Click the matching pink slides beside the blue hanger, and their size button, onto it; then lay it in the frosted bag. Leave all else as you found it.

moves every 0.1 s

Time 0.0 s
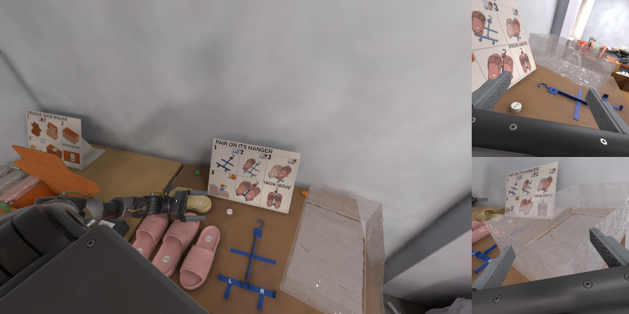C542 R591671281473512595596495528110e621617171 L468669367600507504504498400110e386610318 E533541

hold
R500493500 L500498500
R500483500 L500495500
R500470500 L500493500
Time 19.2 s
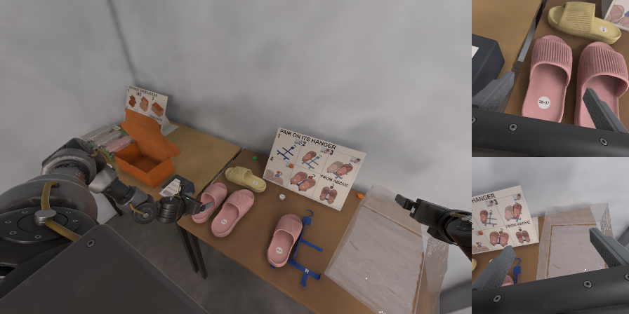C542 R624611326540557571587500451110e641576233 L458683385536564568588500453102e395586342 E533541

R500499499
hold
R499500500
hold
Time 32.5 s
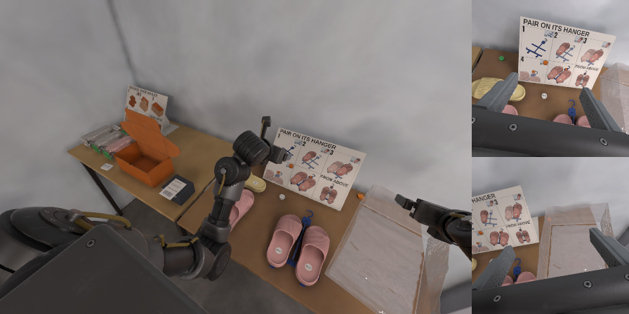C542 R624611326540557571587500451110e640576233 L534611384549558566580500441091e479636305 E533541

B506500510
B512500522
R500501503 L500501502 B519501536
R499502505 L499503504 B524501549
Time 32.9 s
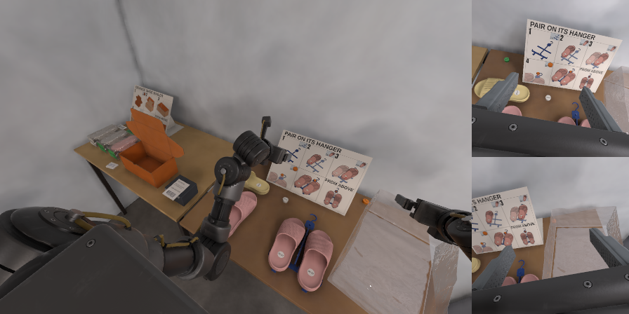C542 R624611326540557572587500451110e640576234 L534611385549557566580500441091e479636307 E533541

B530502560
R499500503 L499501503500500500500 B535503570
L498500502 B539504577
R498500502 B542504581
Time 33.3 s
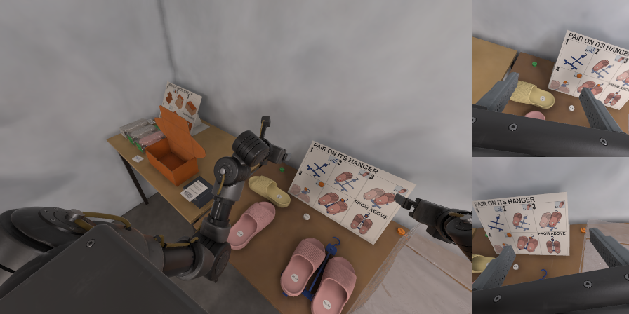C542 R623611326540557571587500451110e640576234 L534611385548558566581500441091e478636306 E533541

B545505585
B546505586
R499500502 B547505585
L498500500 B546505582
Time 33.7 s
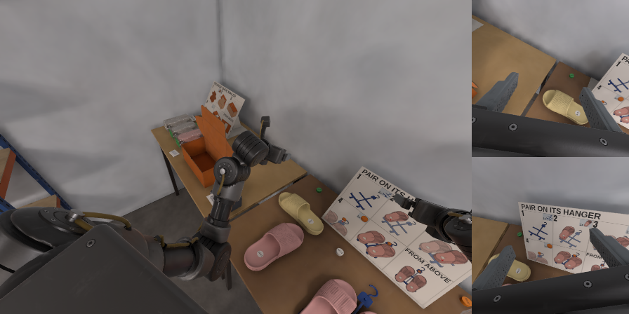C542 R623611326540557571587500451110e640576234 L533611385548558566581500441091e478636305 E533541

B544505578
B541504572
B538504564
R500499498 L500499499 B534503556
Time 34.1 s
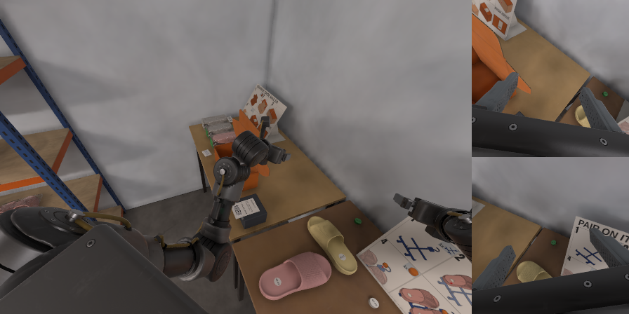C542 R623612326540558571587500451110e640576233 L533612384549558566580500441091e479636304 E533541

R500499497 B529503548
B523503538
R499499497 L500499498 B517502527
R499498496 L500498497 B510502515
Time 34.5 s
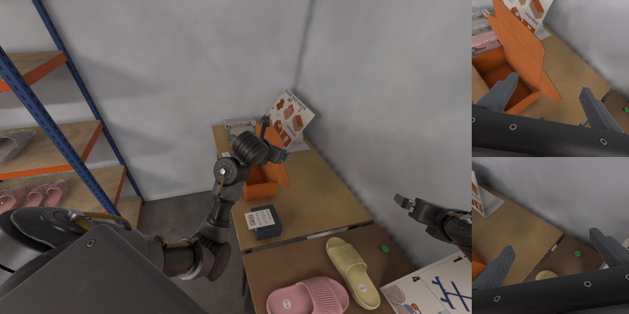C542 R623612326540558571587500451110e640576233 L534612384549558566580500441091e479636304 E533541

R501498495 L501498496
hold
R500499497
hold
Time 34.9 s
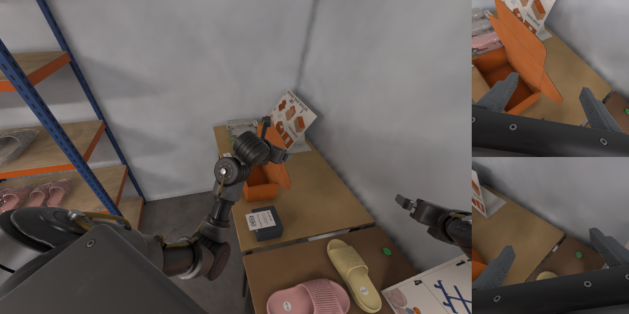C542 R624611326540557571587500451110e640576234 L534611385549557566580500441091e478636306 E533541

hold
hold
hold
hold
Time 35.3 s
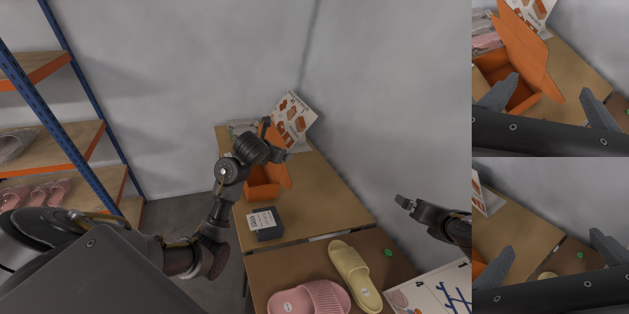C542 R624612326540557571587500451110e640576232 L534612384549558566581500441091e478636305 E533541

hold
hold
B500500500
E493501
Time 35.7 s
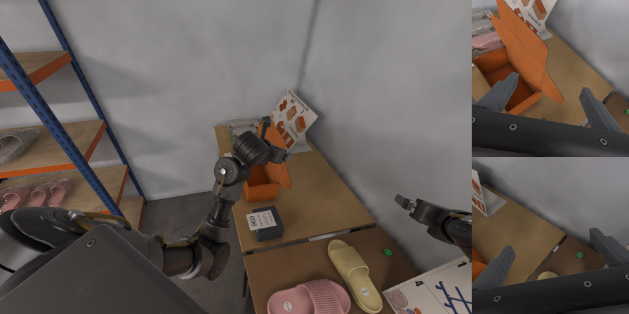C542 R624611326540557571587500451110e640576233 L534611384549558566580500441091e478636305 E533541

E475503
E448506
E417510
E388513
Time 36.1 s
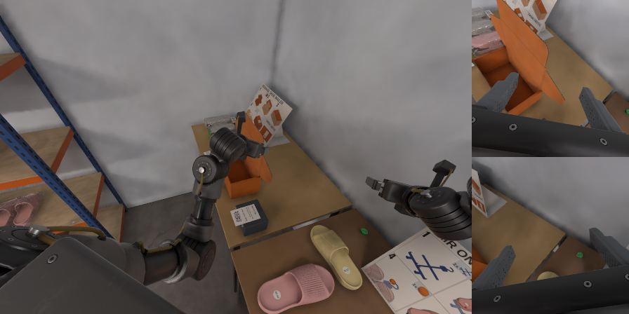C543 R605611347527557577594500467110e637576258 L506611389536558573590500456091e465635301 E523543

E364516
E346518
E335519
E332520
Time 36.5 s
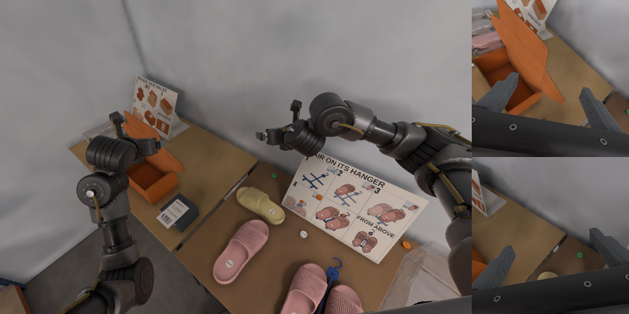C547 R517610388477557579596500528110e595574334 L412610365487558581599500516091e430634270 E487547

E337519
E348518
E368516
E393513
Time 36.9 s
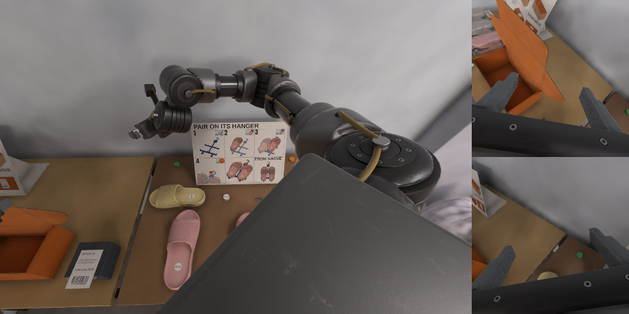C552 R415608367433557548558500581110e509573373 L347608284440558556568500573091e419632220 E449551

E424509
hold
hold
hold
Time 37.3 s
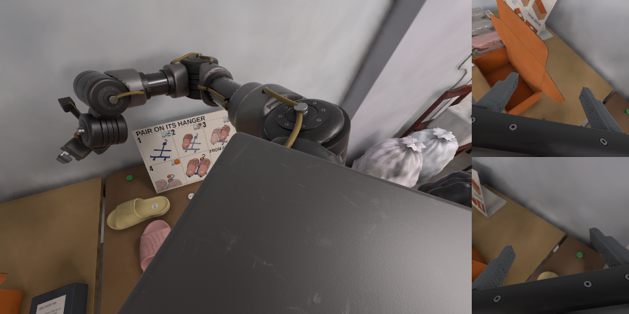C554 R383607342423557529536500593110e473572372 L338607244428558538547500588091e425632201 E435553

hold
hold
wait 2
R504502508493505501460e507492506
R509505517485511501460e514489511
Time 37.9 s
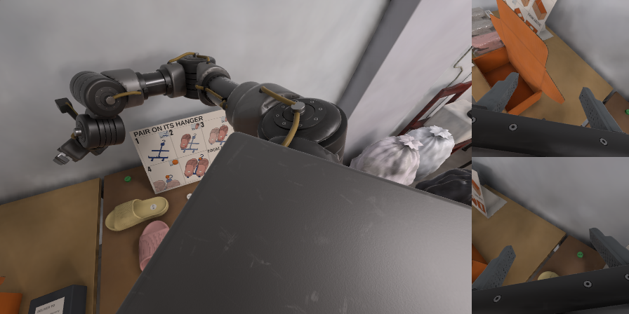C554 R383608342424558529537503593110e473571373 L338607243428558538546500589091e425632201 E434553

R518508527477517502460
R525511532472522502460
R531512534470525502460
R534512534470526502500
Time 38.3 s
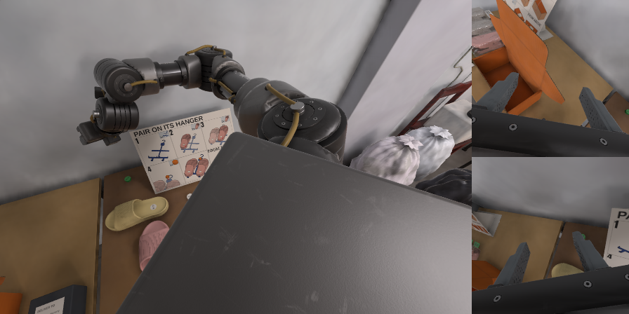C554 R392612354430567527561536570057e484571378 L338607243428558538546500589091e425632200 E434553

R538512533470528502500
R540512531471528502500
R543511530472529502500
R546511529473530501500
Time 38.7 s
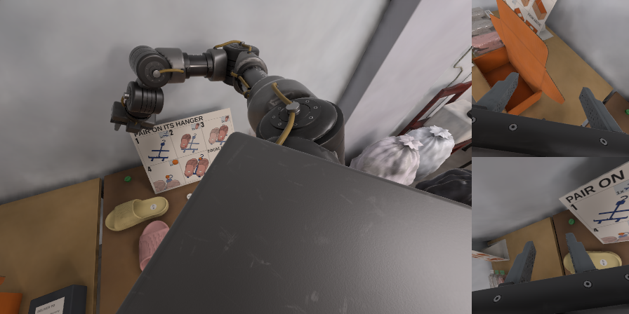C554 R409617367438575524579558521046e503570384 L338607243428558538546500589091e425632201 E434553

R548512526474531500500
R549512524474532500500
R548511521475532500500
R549511520477533499500
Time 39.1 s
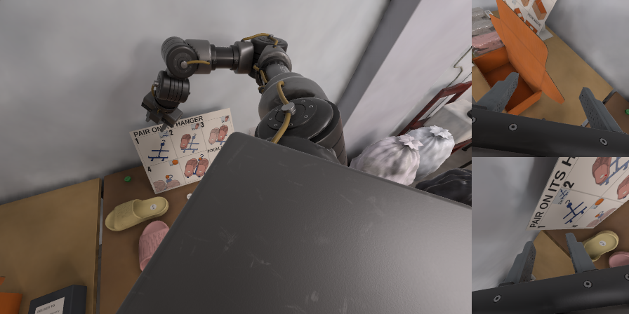C554 R429622378448583520574555463046e521566386 L338607243428558538546500589091e425632201 E434553

R548512520478534499500
R547512522479535499500
R545512524479535498500
R543511525480535498500
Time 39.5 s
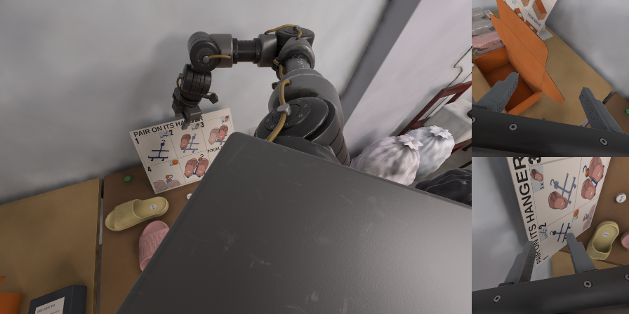C554 R448627387459590516544535418046e536561386 L338607243428558538546500589091e425632201 E434553

R542511526482536497500
R542511527483537497500
R542511528484537497500
R542510528486537496500
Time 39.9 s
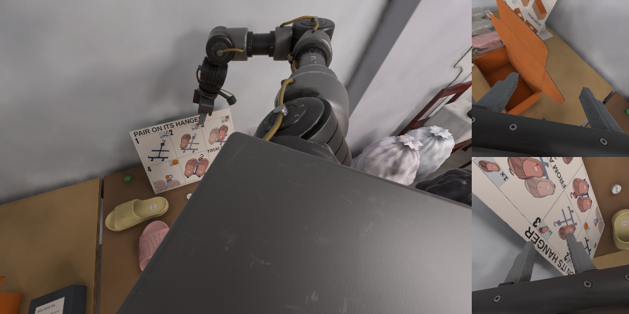C554 R466631398470595512495511401046e546556384 L338607243428558538546500589091e425632201 E434553

R541510528487537496500
R541511528488538495500
R541511527489539495500
R542511527490539494500
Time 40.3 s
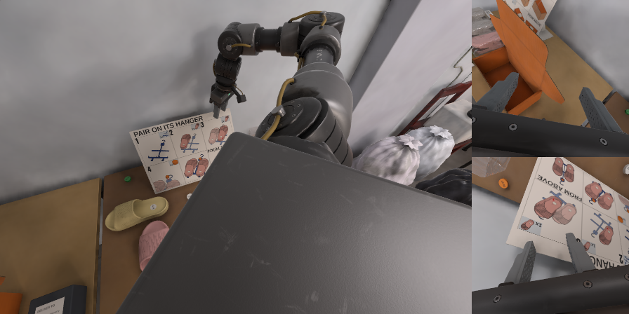C554 R483636410482598508444496417046e550553383 L338607243428558538546500589091e425632201 E434553

R542513527491538494500
R540516527493538494500
R537522525494536494500
R533528522495532494500
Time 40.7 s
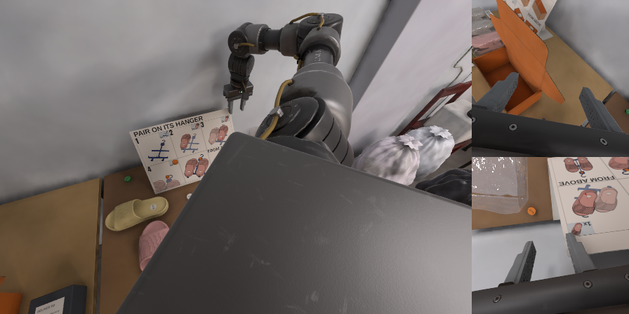C554 R499643421493600503409495459046e549555383 L338607243428558538546500589091e425632201 E434553

R526536517497525495500
R520544514498519495500
R513547510499512497500e482521502
R506547505500507498500
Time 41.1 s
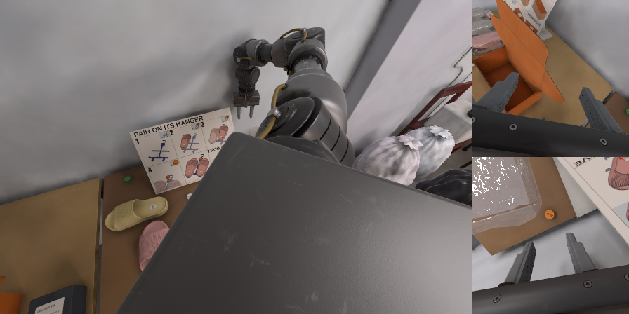C554 R509660426499600499401499488046e543563384 L338607243428558538546500589091e425632200 E434553

R502546502
R500545499
R499538500
R499529500
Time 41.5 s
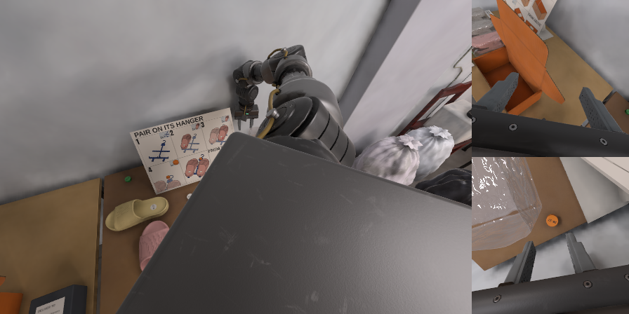C554 R509678427500600499400500491046e535574383 L338608243428558538546500589091e425632200 E434553

R500516500
hold
hold
hold
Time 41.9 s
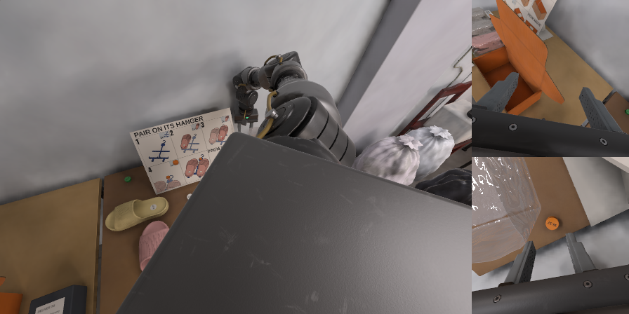C554 R509682427500600500400500490046e533577383 L338608243428558538546500589091e425632200 E434553

hold
hold
hold
R500500501
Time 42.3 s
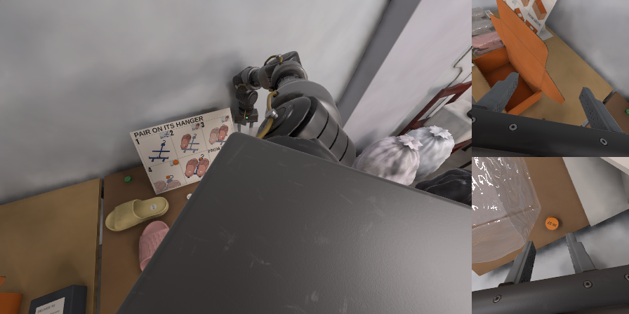C554 R509682427500600500400500490046e533577383 L338608243428558538546500589091e425632200 E434553

hold
R499500500
hold
hold
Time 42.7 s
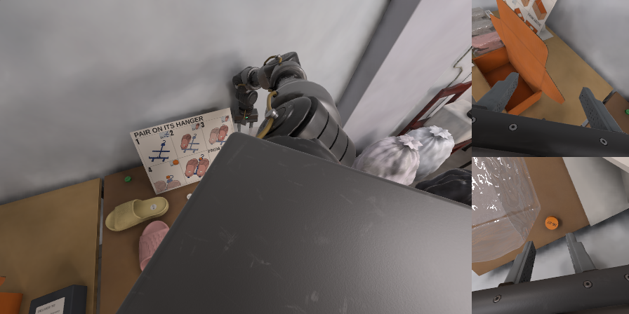C554 R509682428500600500400500490046e533577383 L338608243428558538546500589091e425632200 E434553

hold
R500502499e501501501 L500502500e500503502
R500509499e501508501 L500509500e500510502
R500517500e501517500 L500517500e500518501
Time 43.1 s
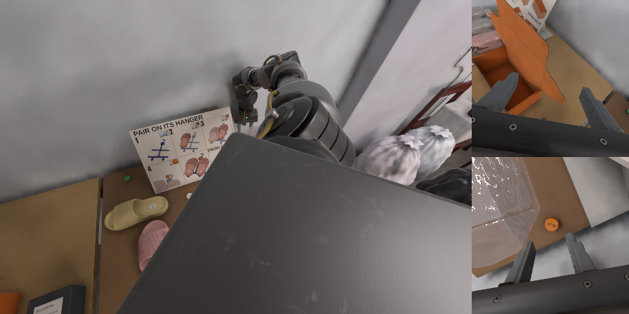C554 R509682427500600500400500490046e533576383 L338608244428558538546500589091e425631201 E434553

R500522500e500522500 L500522500e500522500
R500520500e501521500 L500521500e500521501
R500514500e501515500 L500515500e500515501
R501506500 Le500507501
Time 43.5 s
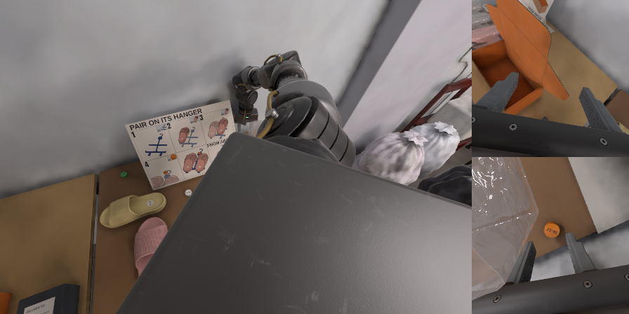C554 R509682427500600500400500490046e533577383 L338607243428558538546500589091e425631200 E434553

L500500499
hold
hold
hold
R499505500
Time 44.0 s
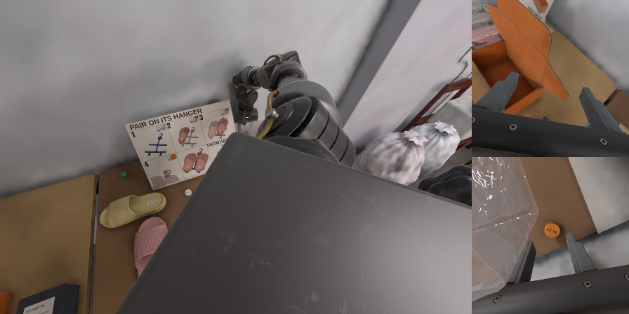C554 R509682427500600500400500490046e533577383 L338607243428558538546500589091e425632201 E434553

R499510499
R499515498
R500518499
R500520499
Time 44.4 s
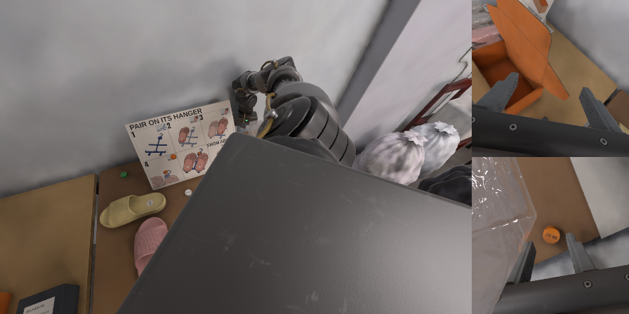C554 R509687427500600500400500490046e530581382 L338607243428558538546500589091e425632201 E434553

R500519500
R500514500
R500509500
R500504500
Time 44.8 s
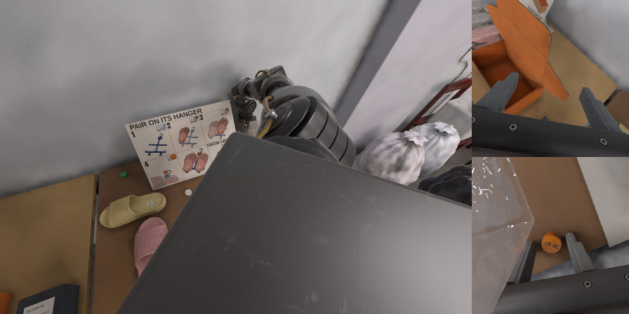C554 R509693427500600500400500490046e525587380 L338607243428558538546500589091e425632201 E434553

hold
R500500500
R500500500500501500468
hold
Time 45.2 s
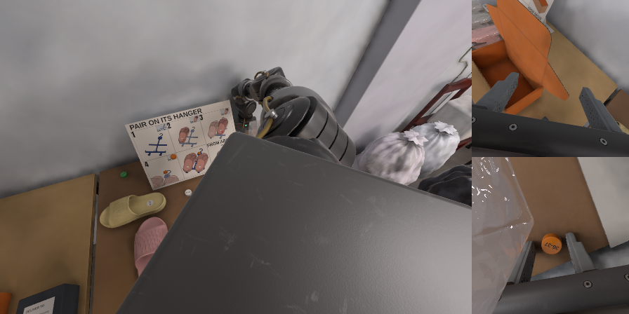C554 R509694427500600500400500491045e525587380 L338607243428558538546500589091e425632201 E434553

hold
hold
hold
hold
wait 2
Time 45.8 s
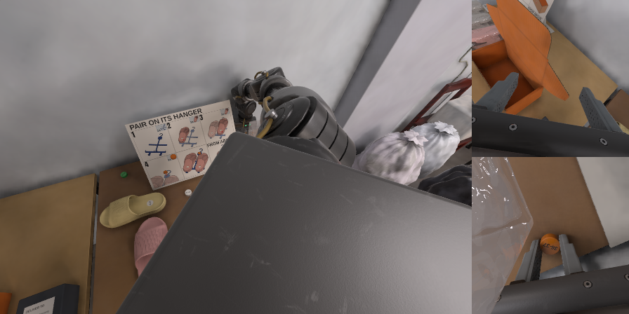C554 R509694427500600500400500491027e525587380 L338607243428558538546500589091e425632201 E434553

R500490500
R500480499
R501468499
R501461499
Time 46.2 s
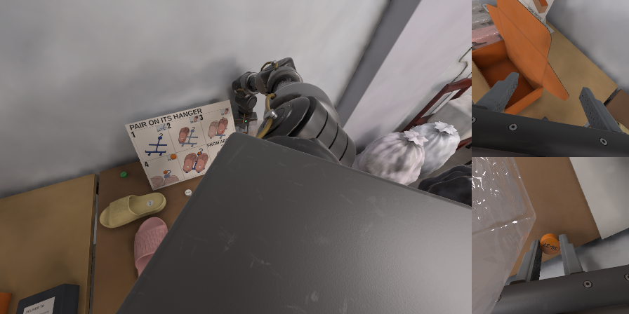C554 R509685427500600500400500491027e531581382 L338607243428558538546500589091e425632200 E434553

R501455500
R500455500
R500455499
R499454499
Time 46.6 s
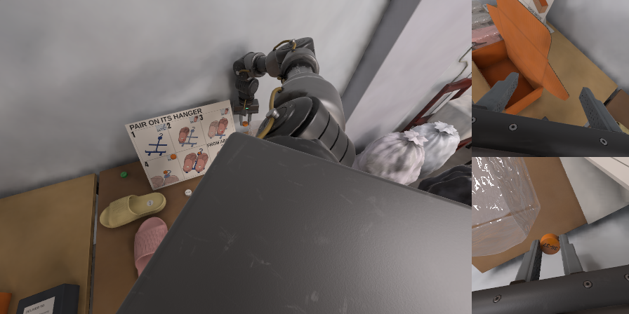C554 R509666427500600500400500491027e540568384 L338607243428558538546500589091e425632200 E434553

R500455499
R500457497499499501500
R498462490500498500500
R496469482500497500500
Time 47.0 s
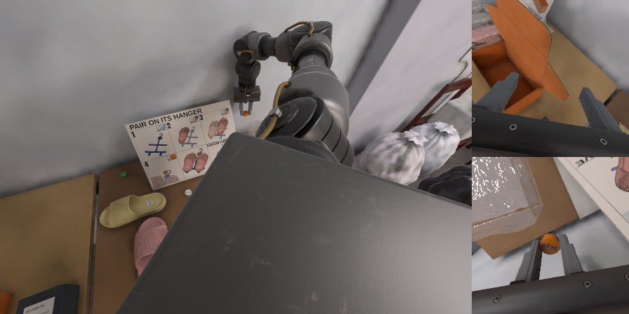C554 R508649424500600501401500489027e546559383 L338607243427558538546500589091e425632200 E434553

R492480473500495500500
R490491464499493500500
R488503455499492500500
R487513450499491500500
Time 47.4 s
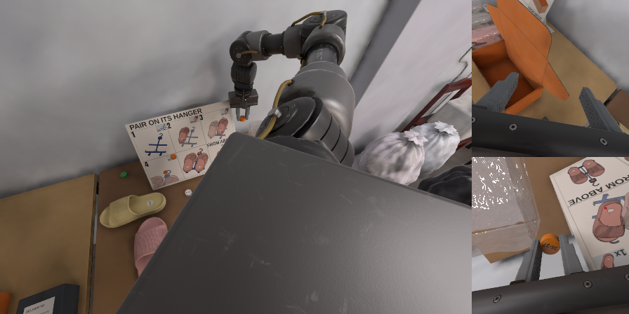C554 R504646409500600501402500479027e552553382 L338607243428558538546500589091e425632201 E434553

R487521447499490500500
R486525446499490500500
R486526446499490501500
R485527446500490501500
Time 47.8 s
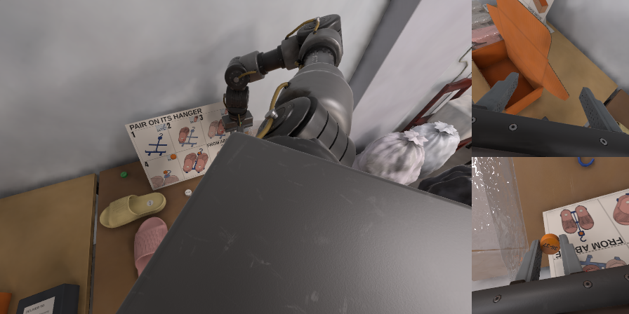C554 R498657387500600500406500465027e551555382 L338607243428558538546500589091e425632201 E434553

R486526447500491500500
R485527446500490500500e480525504
R485527447500490500500
R484526448500490500500
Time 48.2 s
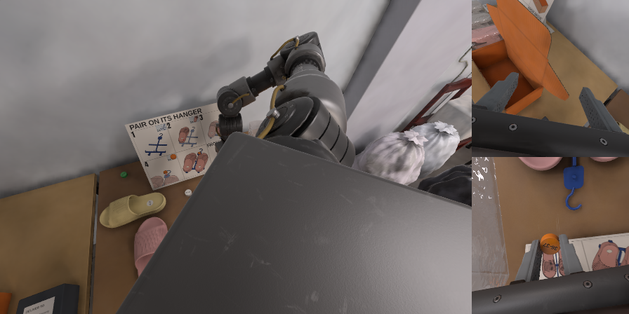C554 R492668365500600501412500453027e543566383 L338607243428558538546500589091e425632201 E434553

R485526447499490500500
R486524451499491500500
R490520459500493500500
R494514468500495500500
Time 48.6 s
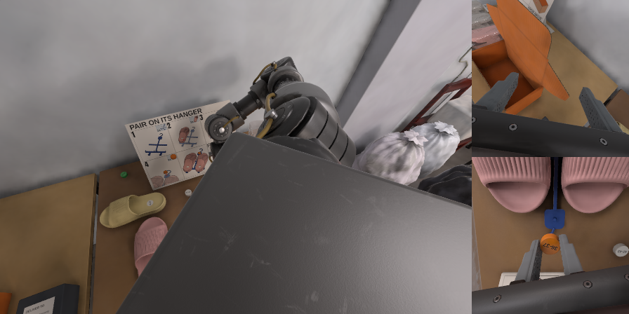C554 R487677346500600500418500443027e532581382 L338607243428558538546500589091e425632201 E434553

R498507482500497500500
hold
hold
hold
